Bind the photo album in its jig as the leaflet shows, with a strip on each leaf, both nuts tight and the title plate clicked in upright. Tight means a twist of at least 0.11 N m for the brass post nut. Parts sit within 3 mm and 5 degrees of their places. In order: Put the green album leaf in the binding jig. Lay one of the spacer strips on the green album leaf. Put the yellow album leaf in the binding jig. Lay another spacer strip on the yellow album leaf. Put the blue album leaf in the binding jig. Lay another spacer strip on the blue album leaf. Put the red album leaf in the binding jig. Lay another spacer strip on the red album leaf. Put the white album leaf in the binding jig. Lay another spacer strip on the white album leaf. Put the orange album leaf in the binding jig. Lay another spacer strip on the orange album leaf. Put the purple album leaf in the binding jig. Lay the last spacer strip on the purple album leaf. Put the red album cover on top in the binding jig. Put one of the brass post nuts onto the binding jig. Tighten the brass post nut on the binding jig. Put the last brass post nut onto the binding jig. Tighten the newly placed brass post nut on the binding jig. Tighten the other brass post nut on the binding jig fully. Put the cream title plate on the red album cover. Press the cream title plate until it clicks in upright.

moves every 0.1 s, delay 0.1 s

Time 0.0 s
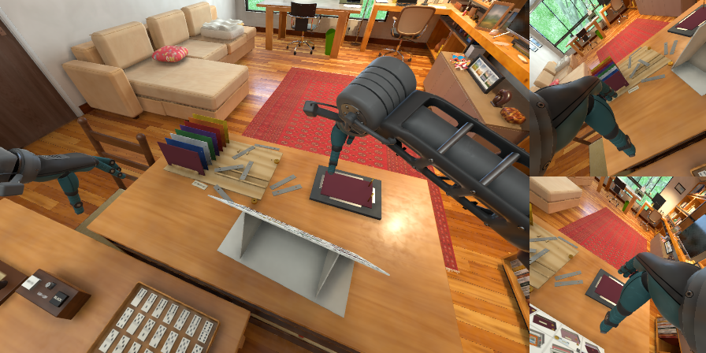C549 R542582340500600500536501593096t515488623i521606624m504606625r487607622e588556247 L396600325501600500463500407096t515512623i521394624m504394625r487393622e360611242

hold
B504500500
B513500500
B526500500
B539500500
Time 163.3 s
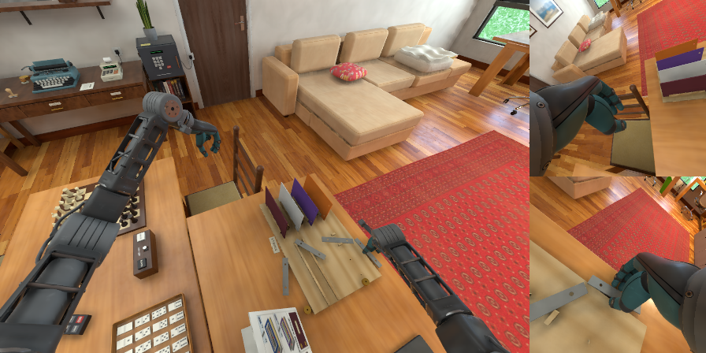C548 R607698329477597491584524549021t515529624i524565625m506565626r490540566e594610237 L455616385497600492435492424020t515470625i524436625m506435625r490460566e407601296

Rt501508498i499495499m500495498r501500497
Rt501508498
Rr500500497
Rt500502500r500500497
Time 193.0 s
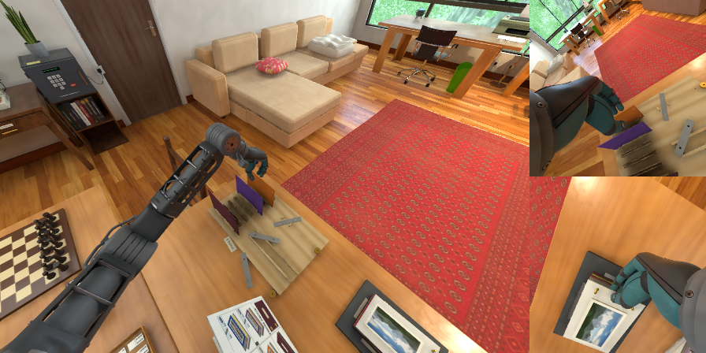C548 R615688244454551573532586460004t515537624i523555626m506556625r490543556e625577157 L494633371498600495425495434020t515471624i524436625m507436625r490459565e421614295

Ri500503500m500501500r500500501
Rt500501500
R501500499
R503500497
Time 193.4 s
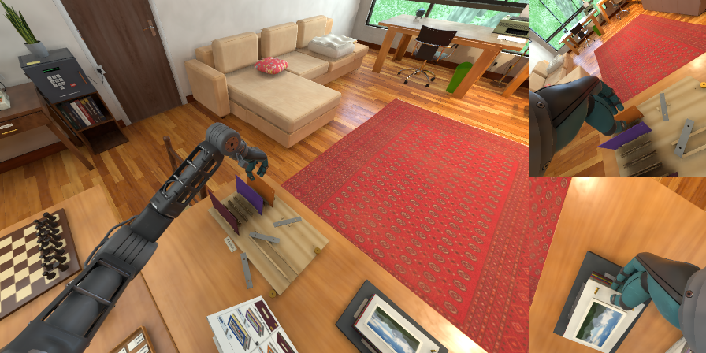C548 R615688244454551573532586460009t515535624i523559626m506559625r490543557e625577157 L494633371498600495425495434020t515471624i524436625m507436625r490459565e421614295

R506500493
R509499490
R510495489498500499500i500501500r500499501
R509489490496500497500t500499500m500501500r500498504
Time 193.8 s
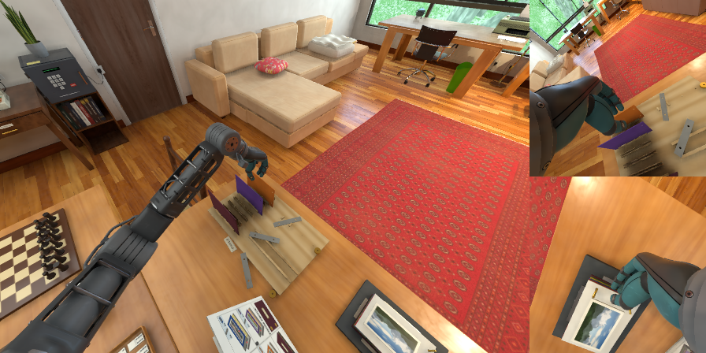C548 R618688242454551573532586460009t515535624i523560626m506559625r490543557e625575157 L494633371498600495425495434020t515471624i524436625m507436625r490459565e421614295

R507480493493500494500r500499505
R505472495490500491500t500498501i501500500r500499506
R503468498489500489500r500499505
R501469500489500490500
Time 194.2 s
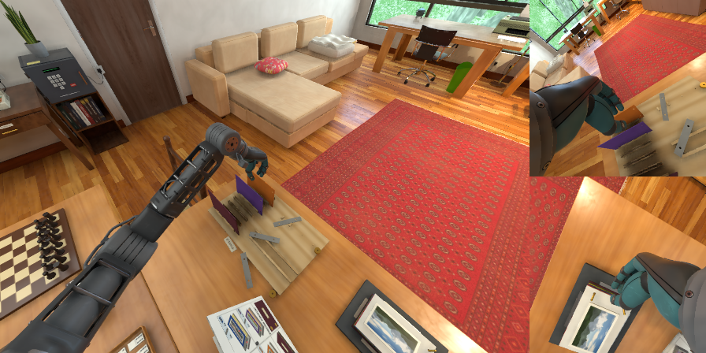C548 R621681238459562567539578452011t515534624i523561626m506560625r490541562e624567155 L494633371498600495425495434020t515471624i524436625m507436625r490459565e421614295

R500477501491500492500r500500502
R500485501494500495500r500500501
R500493501
R500498500499500499500
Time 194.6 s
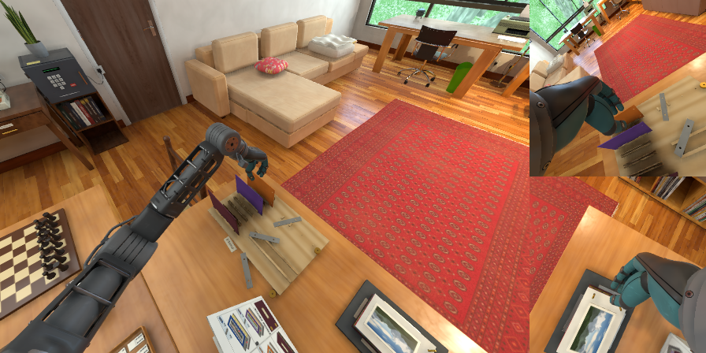C548 R621671238467574558548566442012t515533625i524560626m506560625r490540566e624562155 L494633371498600495425495434020t515471624i524436625m507436625r490459565e421614295

R499500500
hold
R499500501t500495500i500505500m500506501
R495498503500501501500
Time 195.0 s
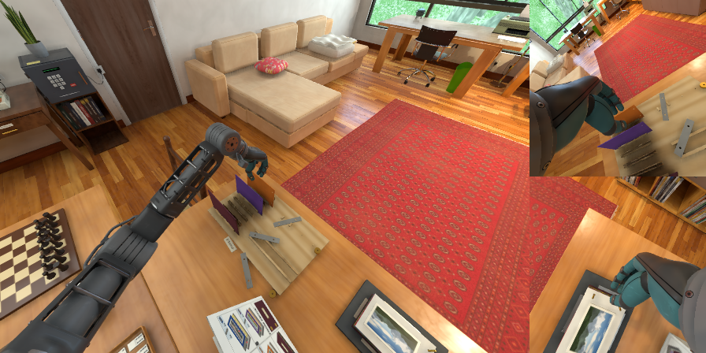C548 R621671238468575558548565442012t515533625i524560626m506560625r490540566e624562155 L494633371498600495425495434020t515471624i524436625m507436625r490459565e421614295

R489495506499504501500
R478491512497508502500m500501500
R468488517496512503500
R458486523495515504500
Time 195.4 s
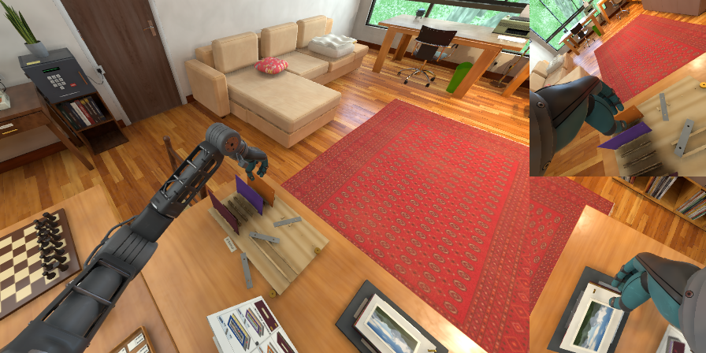C548 R617669240470576558544565438022t515529625i524565626m506566626r490540566e624564155 L494633371498600495425495434020t515471624i524436625m507436625r490459565e421614295

R453485526494517504500
R450486528494518504500
R449488529494518504500e500557533
R448491528493518504500
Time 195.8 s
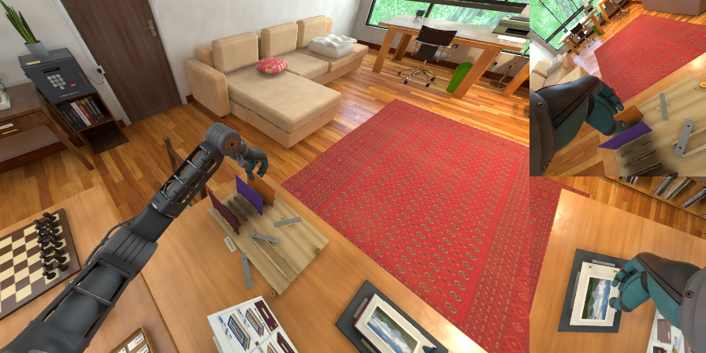C548 R599663250480579558524561425022t515529625i524565626m506565626r490540566e626581162 L494633371498600495425495434020t515471624i524436625m507436625r490459565e421614295

R448492529493518504500
R448495528494519504500
R449496528494518504500
R448497528494518504500
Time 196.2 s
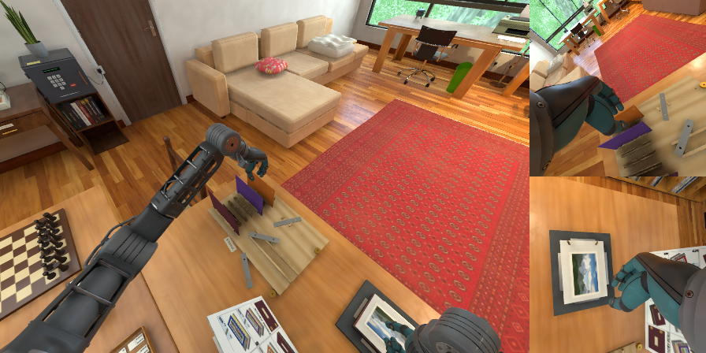C548 R578660262490584554500554416022t515529625i524565626m506565626r490540566e622605181 L494633371498600495425495434020t515471624i524436625m507436625r490459565e421614295

R448498529494518504500
R448500528494518504500e472523552
R449502528494518504500e473513550
R450504528494518504500e470512546
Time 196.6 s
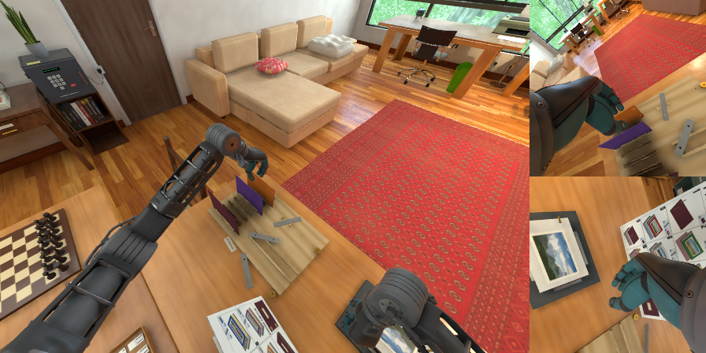C548 R556659273499588548475546415022t515529625i524565626m506565626r490540566e610619203 L494633371498600495425495434020t515471624i524436625m507436625r490459565e421614295

R449505528494518504500e464515541
R449507528494518505500
R450508528494518505500
R451510528494518504500
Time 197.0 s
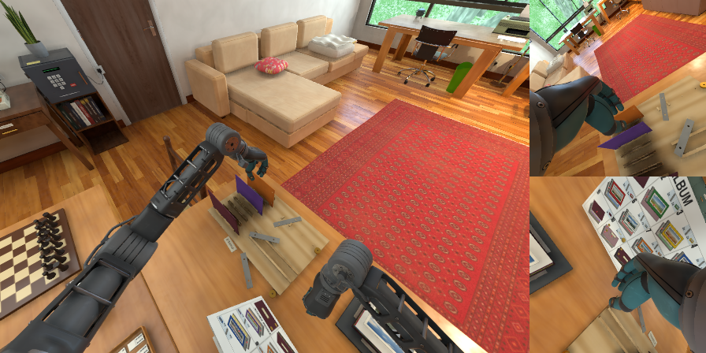C548 R535661285505592538450536421022t515529625i524565626m506565626r490540566e596624221 L494633371498600495425495434020t515471624i524436625m507436625r490459565e421614295

R451511527494518504500
R451513527495518504500e464498527
R452515527495518504500e465495525
R453516528495518504500
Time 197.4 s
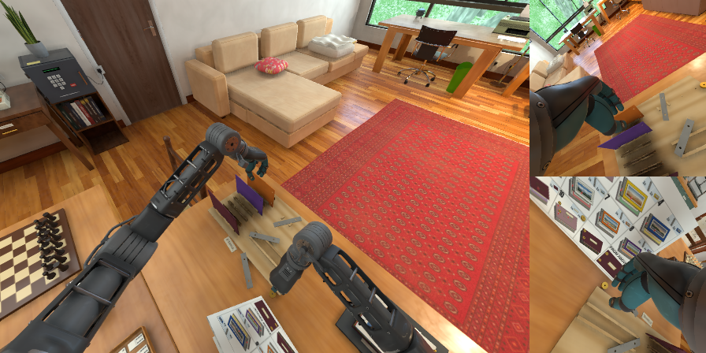C548 R515666296509596527429525434022t515529625i524565626m506565626r490540566e579626233 L494633371498600495425495434020t515471624i524436625m507436625r490459565e421614295

R453518527495518504500
R453520526495518504500e459494518
R455521525495518504500e464486520
R461521523496516504500e469482520
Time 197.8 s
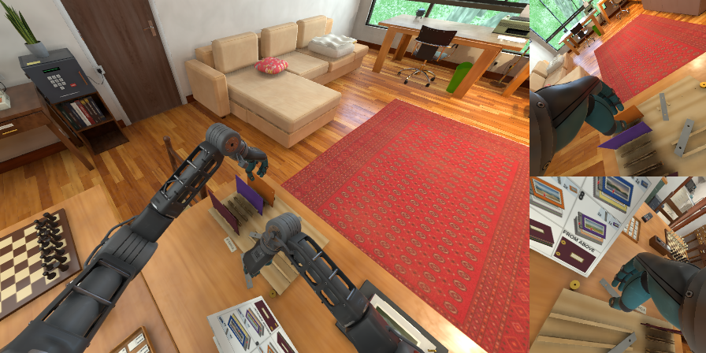C548 R495674307510598516413516453022t515529625i524565626m506565626r490540566e561624243 L494633371498600495425495434020t515471624i524436625m507436625r490459565e421614295

R468519521497514504500e472481518
R477514515498510503500e477486511
R486508510499506502500e484492506
R494504505500503501500e493497502
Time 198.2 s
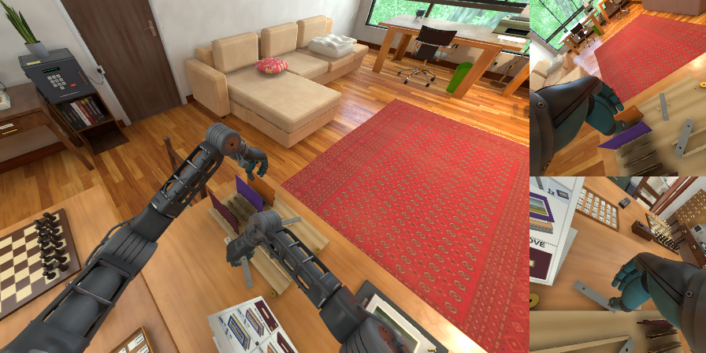C548 R480681315508599508405510471022t515529625i524565626m506565626r490540566e548617250 L494633371498600495425495434020t515471624i524436625m507436625r490459565e421614295

hold
hold
R501501500
hold
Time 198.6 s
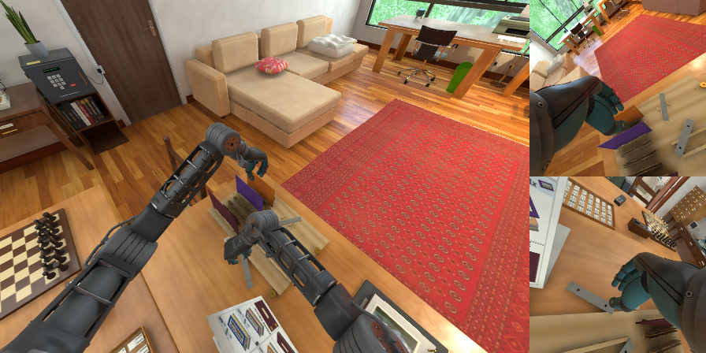C548 R478682316507599508404509473022t515529625i524565626m506565626r490540566e546616250 L494633371498600495425495434020t515471624i524436625m507436625r490459565e421614295

hold
R502503497
R503508494e508502499
R506516489500500499500e513502498
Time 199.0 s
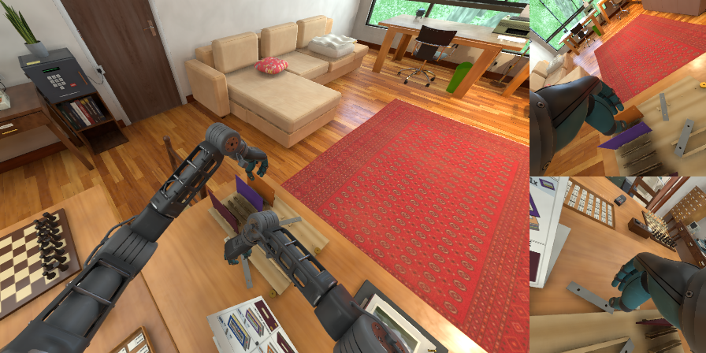C548 R479682316507599508404509473022t515529625i524565626m506565626r490540566e547616250 L494633371498600495425495434020t515471624i524436625m507436625r490459565e421614295

R508521486e516501498
R508524487499500499500e513500497
R506522491e506500499
R503515496
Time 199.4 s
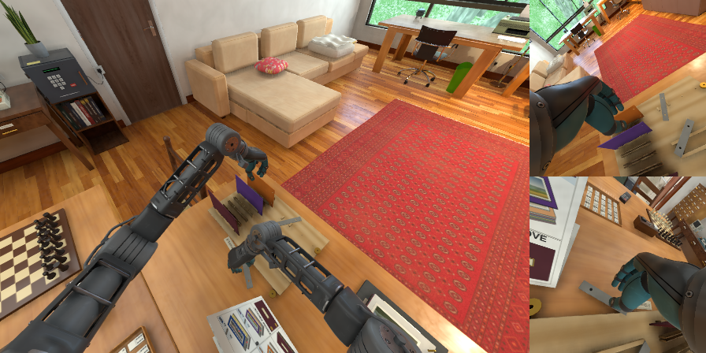C548 R482691311508599508404510473022t515529625i524565626m506565626r490540566e552617249 L494633371498600495425495434020t515471624i524436625m507436625r490459565e421614295

R501508499
R500504500500500500500
hold
hold
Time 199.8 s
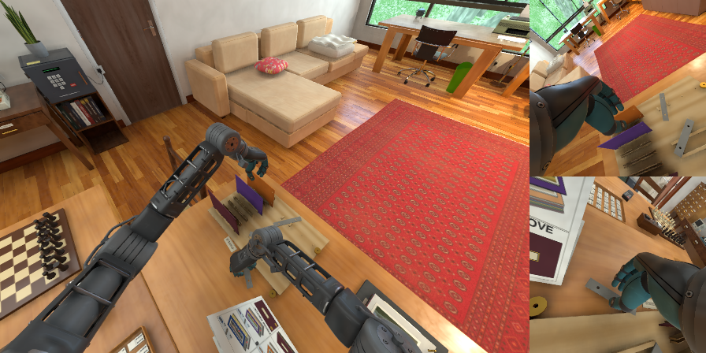C548 R482695310509599507404510473022t515529625i524565626m506565626r490540566e552617249 L494633371498600495425495434020t515471624i524436625m507436625r490459565e421614295

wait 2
R500501500
R501502500500500501500
R501503500
R501504500500501501500
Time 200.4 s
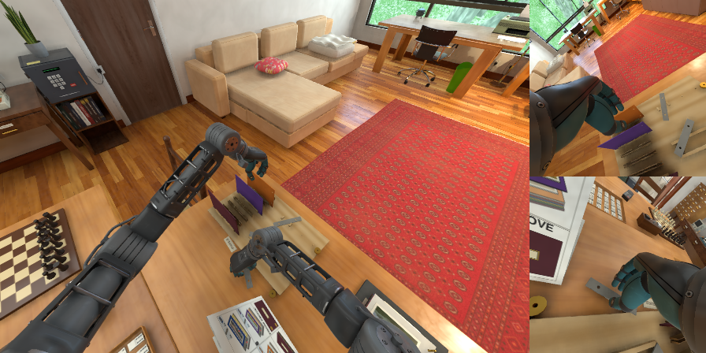C548 R483696310508599507404510473022t515529625i524565626m506565626r490540566e552617249 L494633371498600495425495434020t515471624i524436625m507436625r490459565e421614295

R500504500
R501504500
R501504500
R500505501
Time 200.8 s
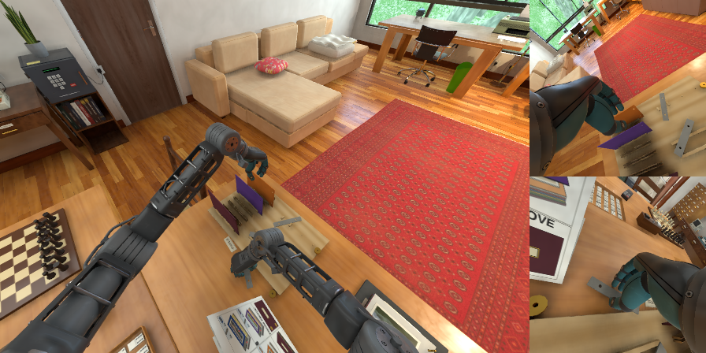C548 R483697310507599507404509474022t515529625i524565626m506565626r490540566e551618249 L494633371498600495425495434020t515471624i524436625m507436625r490459565e421614295

R500505500
R500504500
hold
R501500500
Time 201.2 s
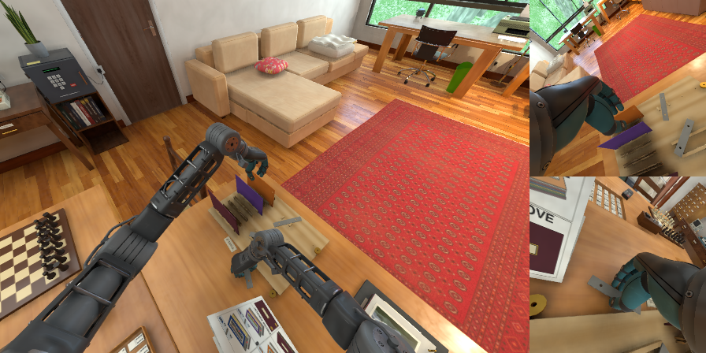C548 R483699310507600507404509474021t515529625i524565626m506565626r490540566e550619248 L494633371498600495425495434020t515471624i524436625m507436625r490459565e421614295

hold
hold
R500500500
Ri500500499
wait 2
R500499500
R500498500
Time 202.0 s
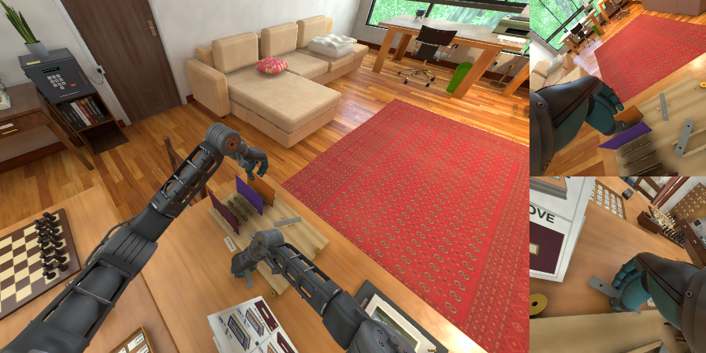C548 R483699310507599507404509474022t515528625i524565625m506565626r490540566e550619248 L494633371498600495425495434020t515471624i524436625m507436625r490459565e421614295

hold
hold
Rt500502500m500498500
Rt500506500i500497501m500494500
hold
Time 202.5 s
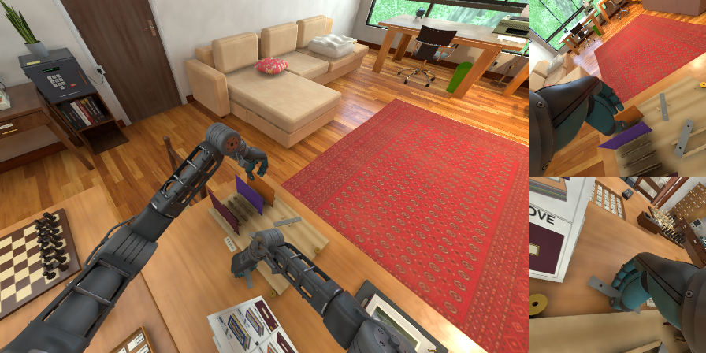C548 R483698310507599507404509474020t515529625i524565625m506564626r490540566e551618248 L494633371498600495425495434020t515471624i524436625m507436625r490459565e421614295

Rt500505500i500496500m500494499
Rt500500499i500494500m500499499
Rt500499500i500494500
Ri500494500
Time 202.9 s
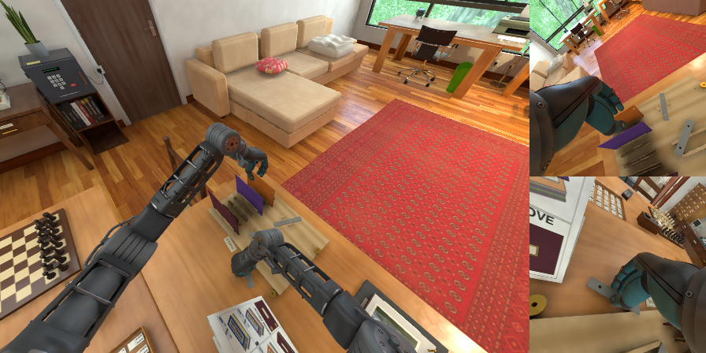C548 R483698310507599507404509474011t515533624i524560626m506560625r490540566e551618249 L494633371498600495425495434020t515471624i524436625m507436625r490459565e421614295

Ri500493499
Ri500493499
Rt500505499i499497499m500498500
Rt501508498i499498499m500497499r500500497
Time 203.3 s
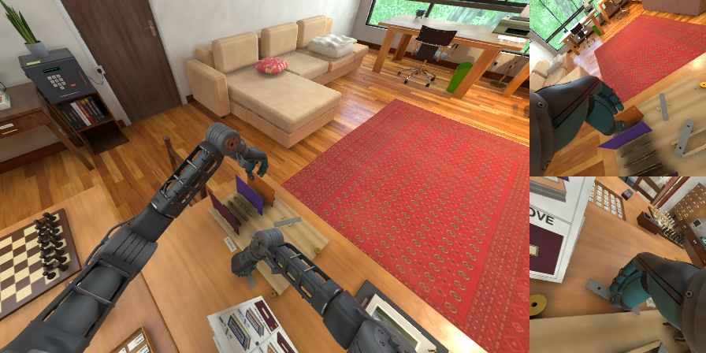C548 R483698310507599507404509474010t515532625i524553626m506560625r490540566e551618249 L494633371498600495425495434020t515471624i524436625m507436625r490459565e421614295

hold
Rr500500497
Rr500500497
hold
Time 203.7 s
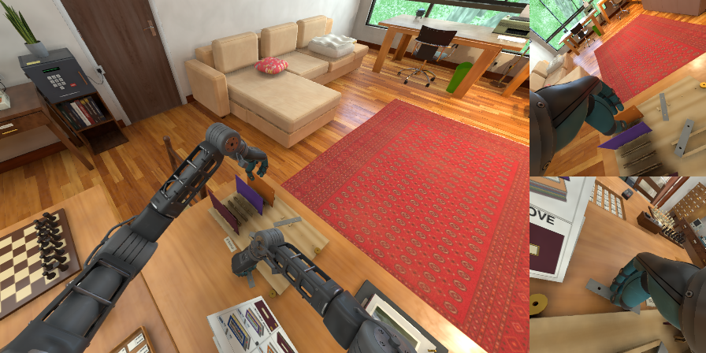C548 R483698310507599507404509474006t515535624i524554625m506558625r490540563e551618249 L494633371498600495425495434020t515471624i524436625m507436625r490459565e421614295

Rr500501497
hold
R499499500
R499496500
R500492500
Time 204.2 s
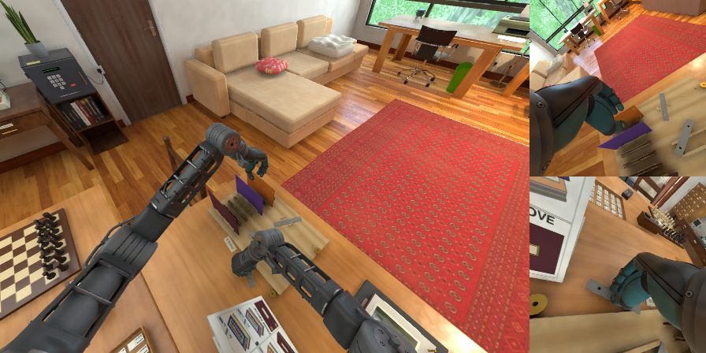C548 R483698310507599507404509474006t515535624i524554625m506559625r490541559e551618249 L494633371498600495425495434020t515471624i524436625m507436625r490459565e421614295

R504487499
R507482497500502500500
R515477494500504501500
R523474489499506501500
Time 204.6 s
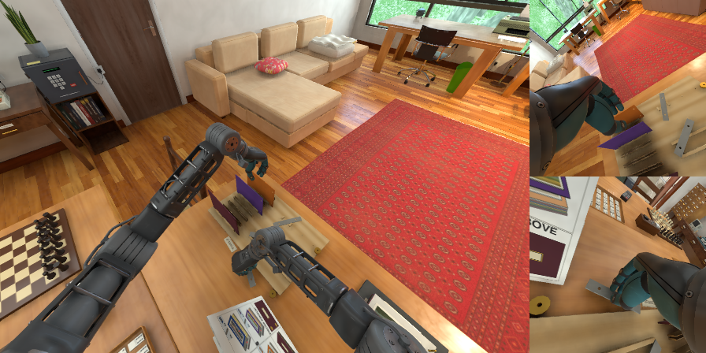C548 R484693309508599507404509475006t515535624i524554625m506559625r490541559e556617249 L494633371498600495425495434020t515471624i524436625m507436625r490459565e421614295

R533473484499509501500
R539473481499511501500
R543475479499511501500
R544476479499511501500
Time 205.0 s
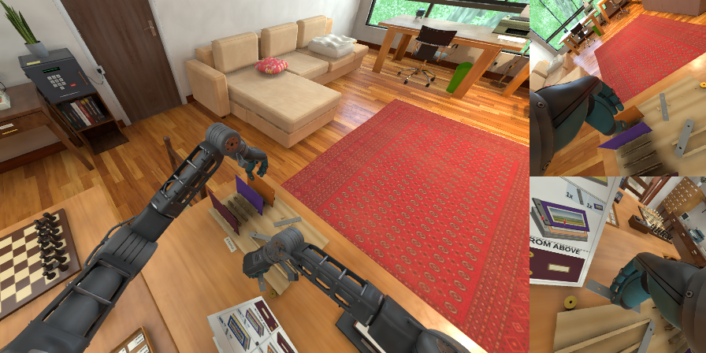C548 R497682303507600506401508487006t515535624i524554625m506559625r490541559e577616244 L494633371498600495425495434020t515471624i524436625m507436625r490459565e421614295

R544478478500511501500
R545480478499511501500
R546482477499512501500
R547483477499512502500
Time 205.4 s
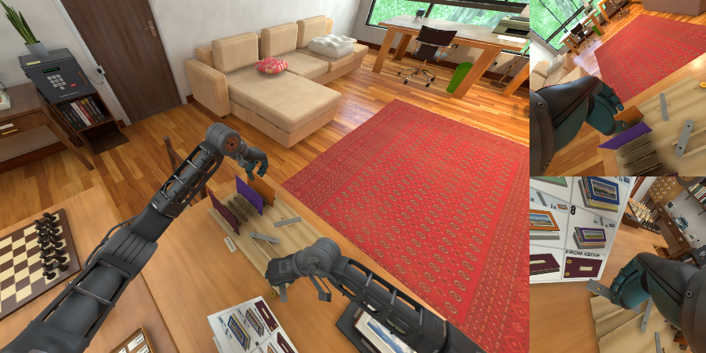C548 R515672294507600505400507503006t515535624i524554625m506559625r490541559e598612231 L494633371498600495425495434020t515471624i524436625m507436625r490459565e421614295

R547485477499511502500
R548486477499511501500
R548488477499511501500
R549490476499511501500
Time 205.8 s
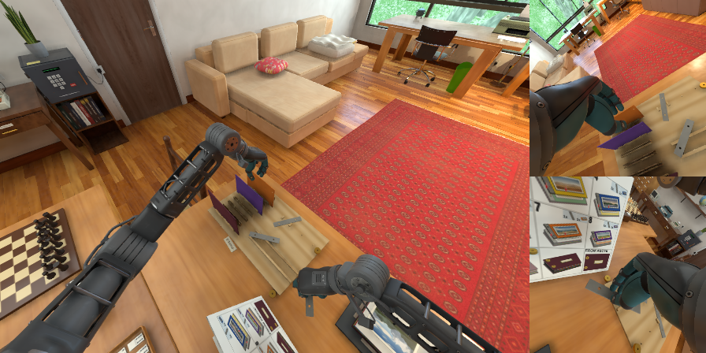C548 R535665284505600503402505520006t515535624i524554625m506559625r490541559e614607213 L494633371498600495425495434020t515471624i524436625m507436625r490459565e421614295

R549493475499512501500
R549494476500512501500
R549495476500511501500
R549497476499511501500
